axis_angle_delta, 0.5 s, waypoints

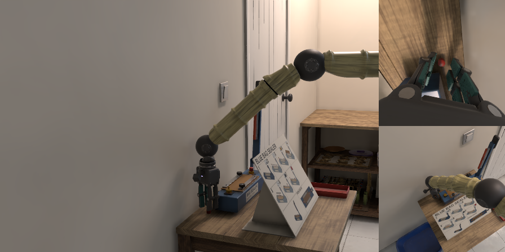R 894 -583 39, 0 0 -100, 33 -94 0, 36. Base. Camera 1432 1053 691, -27 -94 -19, -96 28 -3

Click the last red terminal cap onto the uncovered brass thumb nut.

position: 0.1 0.1 -1.8
base: 0.0 0.0 0.0
